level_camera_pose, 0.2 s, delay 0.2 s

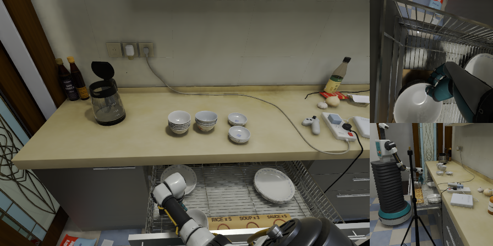R 11 839 371, 59 74 -31, -66 67 34, 10, tips 15 34 124, 21 59 124, 4 59 124, -12 55 121, -27 59 110. Base. Head -38 37. Camera 1487, 1 62 79, 100 -1 0
R503710343559574469434567534010t500500500i500500500m500500500r500500500l500500500 B500500500 E500500

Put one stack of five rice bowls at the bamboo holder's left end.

R503710342560574469434567534000t500508498i500494499m500497499r500499500l500498500
